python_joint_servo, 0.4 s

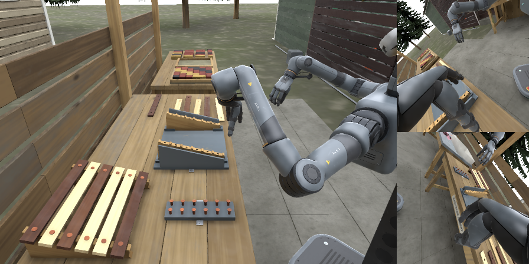R joints 54 57 -31 108 100 -79 -41, 557 -104 181, 16 4 -99, -6 100 3, 27, tips 17 25 124, 26 69 124, 6 68 125, -15 68 121. L joints 1 77 38 110 116 -102 -33, 417 419 265, -1 0 -100, -49 87 1, 96, tips 17 13 122, 29 -106 123, 6 -107 125, -18 -107 121. Torso joints 572. Base. Camera -156 1089 702, 67 -58 -47, -66 -75 -1
right.servo_j([0.943, 0.988, -0.546, 1.880, 1.750, -1.381, -0.710])
right.gripper.move(0.027)
right.move_thumb(0.017, 0.025, 0.124)
right.move_index(0.026, 0.069, 0.124)
right.move_middle(0.006, 0.068, 0.125)
right.move_ring(-0.015, 0.068, 0.121)
left.servo_j([0.009, 1.347, 0.670, 1.916, 2.016, -1.778, -0.576])
left.gripper.move(0.096)
left.move_thumb(0.017, 0.013, 0.122)
left.move_index(0.029, -0.106, 0.123)
left.move_middle(0.006, -0.107, 0.125)
left.move_ring(-0.018, -0.107, 0.121)
torso.move(0.572)
base.move(0.000, 0.000, 0.000)

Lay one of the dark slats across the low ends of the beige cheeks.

right.servo_j([0.942, 0.987, -0.546, 1.878, 1.751, -1.381, -0.711])
right.move_index(0.025, 0.068, 0.125)
right.move_ring(-0.014, 0.069, 0.121)
left.servo_j([0.010, 1.348, 0.668, 1.915, 2.017, -1.777, -0.575])
base.move(0.116, 0.000, -0.005)
